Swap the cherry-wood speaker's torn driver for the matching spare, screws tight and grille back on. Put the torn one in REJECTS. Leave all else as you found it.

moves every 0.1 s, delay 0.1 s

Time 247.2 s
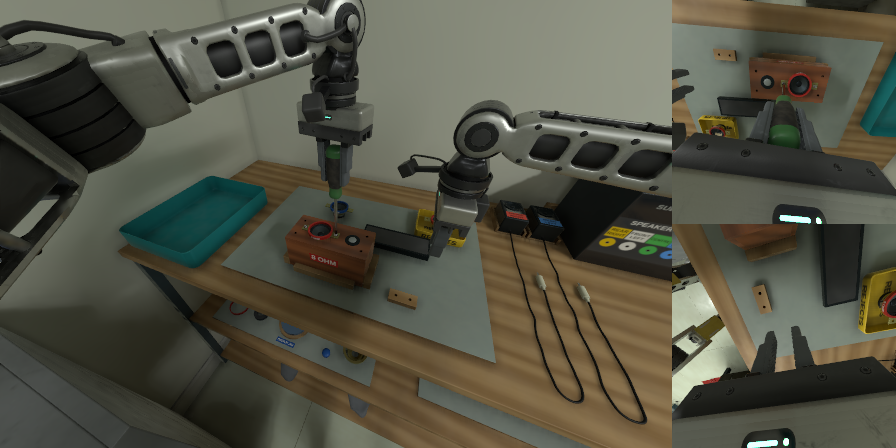C540 R547578327500600500536501593022e607526288 L499552346500600500414500550029e440513306 E500540

hold
hold
L500500500499499500500
L500496500499493500500
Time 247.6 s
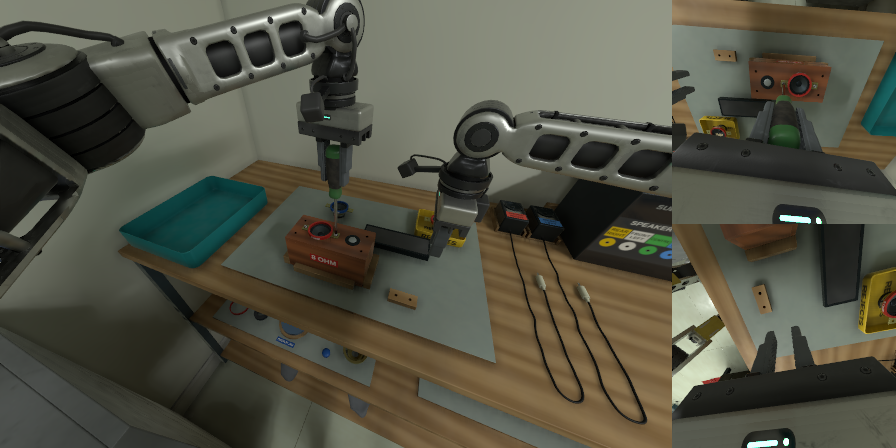C540 R547578327500600500536501593022e607526288 L499552346500600500414500551029e440513306 E500540

L500495499500474500500e500491498
L501497499500455501500
L501499499500445500500
L501500500500442500500
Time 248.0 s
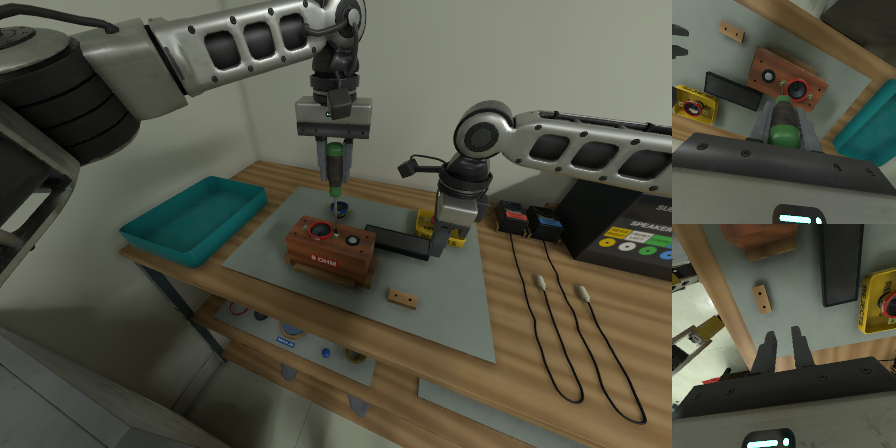C540 R547578327500600500536501593022e607526288 L499551345500600500400500506029e441511305 E500540

L500499500499440500500
L501499500499440499500
L501500501500441500500
L500500500500441500500
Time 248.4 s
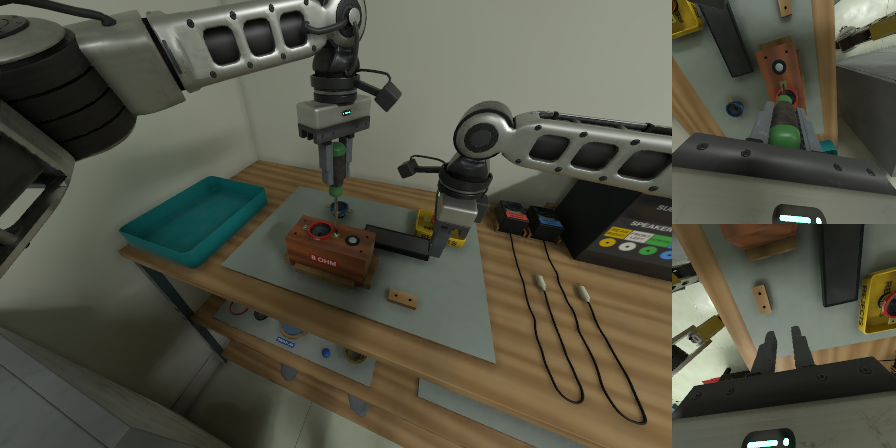C540 R547579327500600499536501593022e607526287 L499551345500600499433500426029e441509305 E500540

L501500500500440500500
L500500501500440500500
L500500501500440500500
L500499501500440500500e502491497
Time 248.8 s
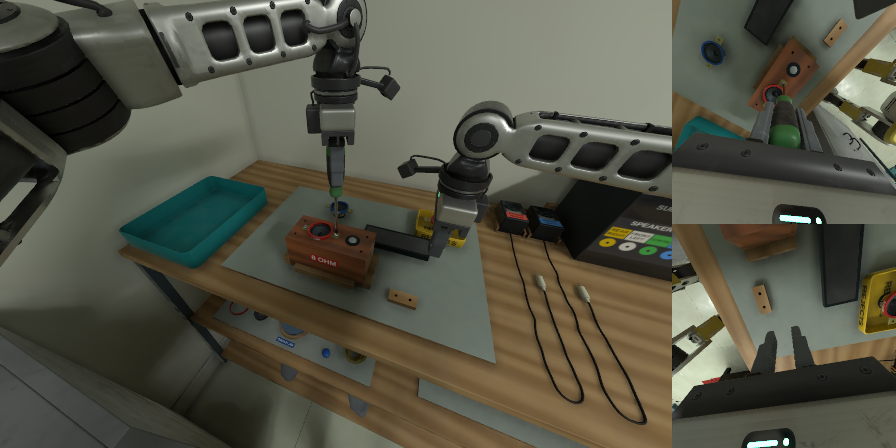C540 R547579327500600499536501593022e607526287 L499551346501600500516500401029e441507304 E500540

L500500501500440500500
L500499501500440500500
L500500500499441500500
L500500500500441500500
